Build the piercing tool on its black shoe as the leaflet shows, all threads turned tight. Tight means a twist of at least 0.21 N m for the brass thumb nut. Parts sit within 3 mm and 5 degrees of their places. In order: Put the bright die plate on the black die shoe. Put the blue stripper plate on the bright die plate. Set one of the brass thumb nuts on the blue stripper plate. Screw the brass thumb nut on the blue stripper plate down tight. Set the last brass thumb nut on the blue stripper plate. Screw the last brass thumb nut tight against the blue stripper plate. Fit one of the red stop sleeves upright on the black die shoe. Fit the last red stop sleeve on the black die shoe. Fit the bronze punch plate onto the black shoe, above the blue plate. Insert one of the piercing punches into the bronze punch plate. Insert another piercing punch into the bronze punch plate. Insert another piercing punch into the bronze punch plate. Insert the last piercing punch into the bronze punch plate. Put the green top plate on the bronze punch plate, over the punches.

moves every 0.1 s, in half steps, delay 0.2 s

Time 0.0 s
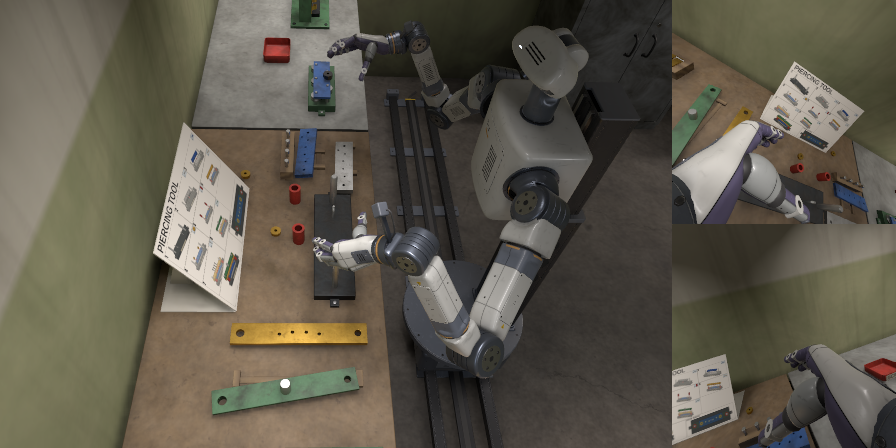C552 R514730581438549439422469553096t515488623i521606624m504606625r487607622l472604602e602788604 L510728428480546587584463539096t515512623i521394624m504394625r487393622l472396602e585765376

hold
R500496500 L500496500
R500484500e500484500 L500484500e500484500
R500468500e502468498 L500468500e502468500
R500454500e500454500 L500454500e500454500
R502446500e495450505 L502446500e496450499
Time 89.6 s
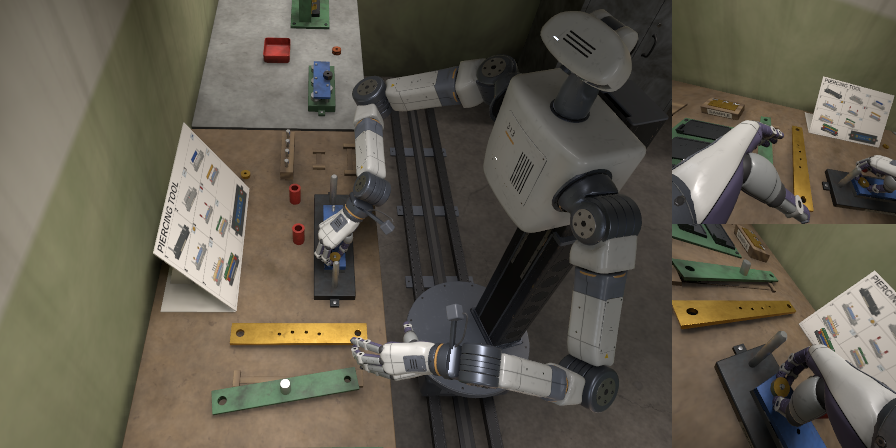C552 R509785450500600501415500448020t513531623i524567625m506564623r490540559l479540553e533732546 L532746375472564571593500537096t515512623i521394624m504394625r487393622l472396602e639759357

R496498497t511538481r499501499l500501499
R496498499502508502500
Rt516538481i496481493m499485493r499501499
R496498501500502500500
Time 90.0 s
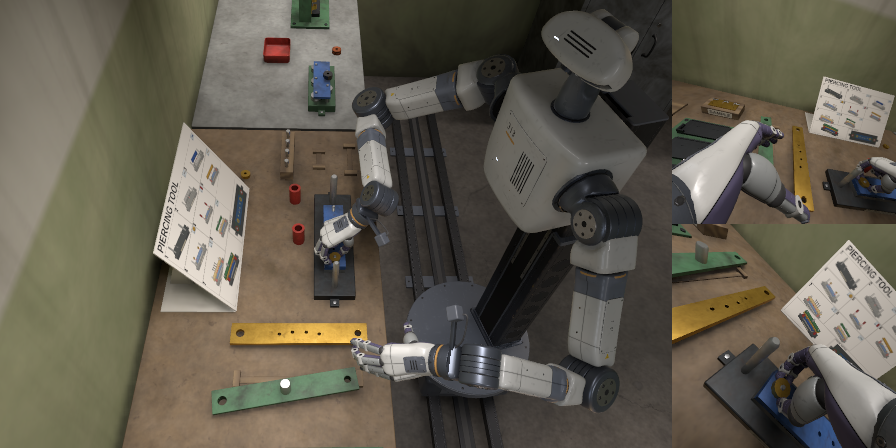C552 R509785449501600500403501477018t507532623i525565624m506565623r490541557l479541552e533736539 L532746374472564572593500537096t515512623i521394624m504394625r487393622l472396602e639759357

hold
Rt516534485i497483494m499487495r500501499
Rt507516495i499492498m500494498r500501500
Rt500499500i500501500m500501500r500499500
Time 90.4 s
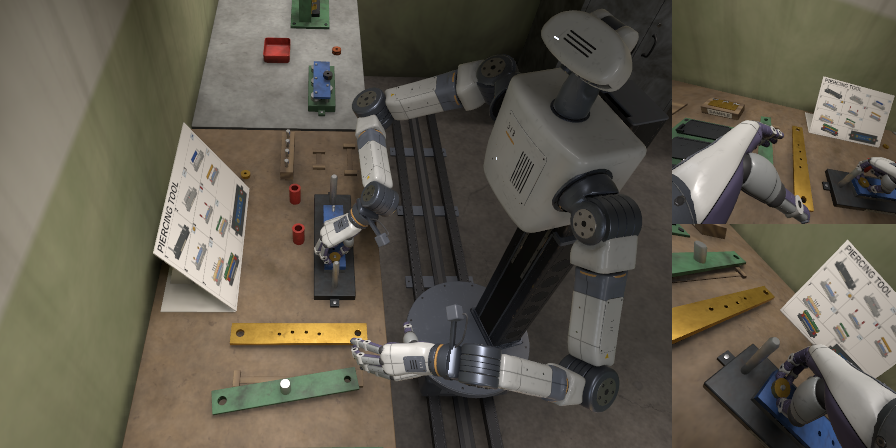C552 R509785449500600500403500477019t508531623i524565624m505565623r490542556l478542551e533736539 L532746374472564571593500537096t515512623i521394624m504394625r487393622l472396602e639759357

Rt499498500i500503500m501503500r500499500
Rt500496500i499505500m500505500
Rt503489500i499510500m500509501r500500503l500499501
Rt506489500i499507500m500506501r500499504l501498505
Rt506493501i500503501m500503501r500501505l500499504
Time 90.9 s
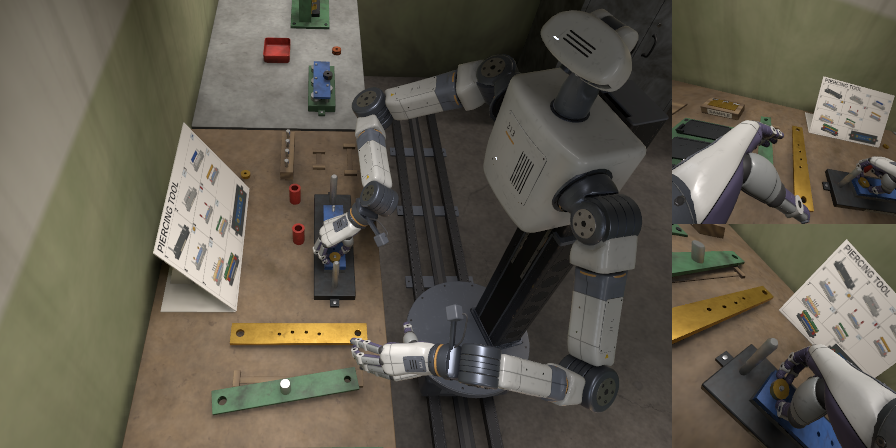C552 R509785449500600500402500478031t508525623i524571625m506570624r490541557l478541551e533736539 L532746374472564571593500537096t515512623i521394624m504394625r487393622l472396602e639759357

Rt504499501m500501501r500499506l500499503
R500496500t502501501l500500502
R500488500
R500470500t501501500r500500502l500500502
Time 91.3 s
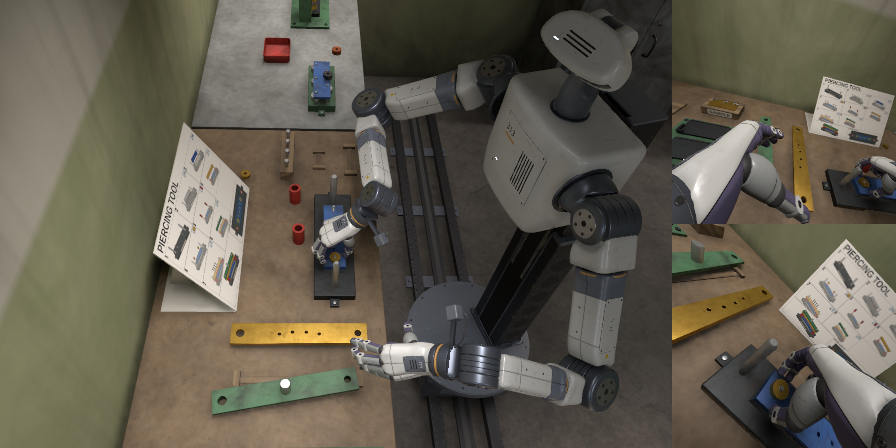C552 R509785449500600500402500478041t513518624i524575626m506574625r490541563l478540555e533736539 L532746374472564571593500537096t515512623i521394624m504394625r487393622l472396602e639759357

R500450500
R500430500l500500502
R500420498r500500501e481464494
R500428498l501500501
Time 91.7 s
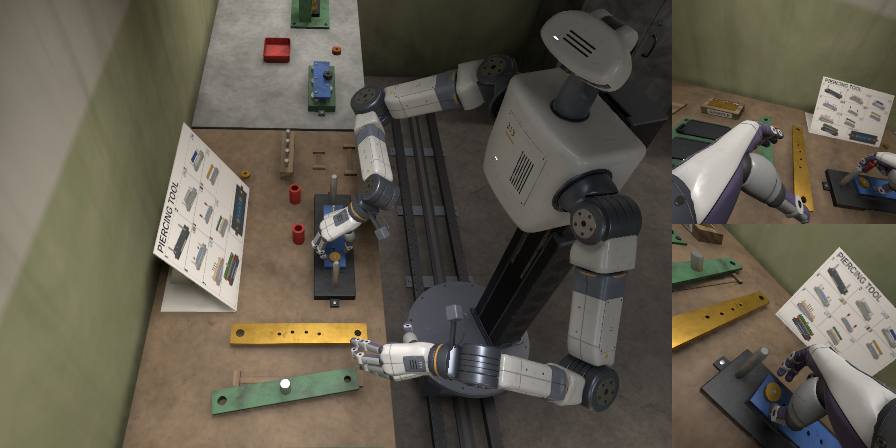C552 R509777449500600500402500478040t514519624i524574626m506574625r490540565l478540558e532734538 L532746374472564571593500537096t515512623i521394624m504394625r487393622l472396602e639759357

R500450500
R500474500
Rl500499501
hold
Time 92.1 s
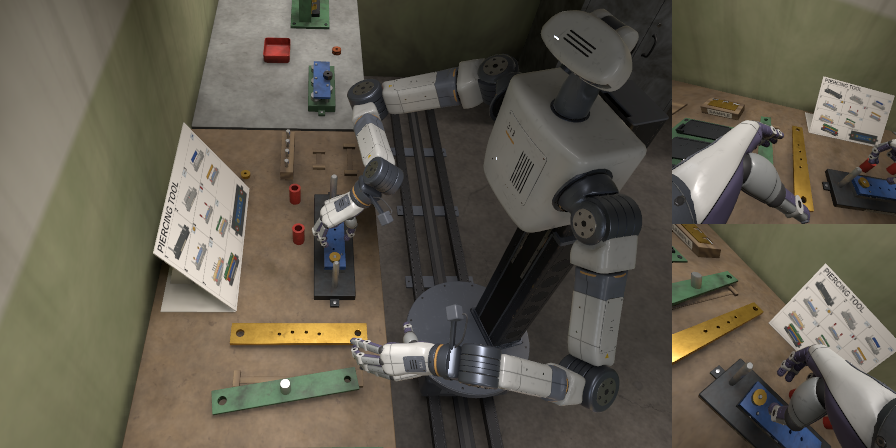C552 R509764449500600500402500478040t514519624i524574626m506574625r490540566l479540559e529728537 L532746374472564571593500537096t515512623i521394624m504394625r487393622l472396602e639759357

hold
hold
R494502507500502500500t501498500i500502500m500502500
R486502518500504500500
R470504539500510500500
